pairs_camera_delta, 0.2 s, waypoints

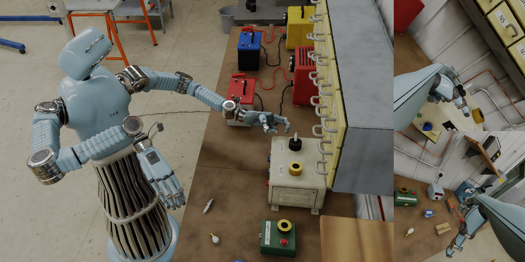R -89 196 1195, 10 74 67, 56 52 -65, 108, tips 16 23 126, 25 155 127, 7 155 127, -11 156 122, -28 156 103. L 344 -6 1555, 18 65 -74, -98 9 -17, 80, tips 16 -40 129, 26 -137 127, 6 -137 127, -10 -64 68, -21 -60 58. Camera 1283, -10 -74 -67

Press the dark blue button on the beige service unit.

R: position x=+0 y=+1 z=+0 rotation rx=+0.0 ry=+0.1 rz=+0.0 | L: position x=-46 y=+17 z=+5 rotation rx=-0.4 ry=-7.2 rz=-0.5 grip=-1 thumb thumb_x=+0 thumb_y=+0 thumb_z=-1 index index_x=+0 index_y=+0 index_z=+0 middle middle_x=+0 middle_y=+0 middle_z=+0 ring ring_x=+0 ring_y=+0 ring_z=+3 little little_x=+1 little_y=+0 little_z=+1
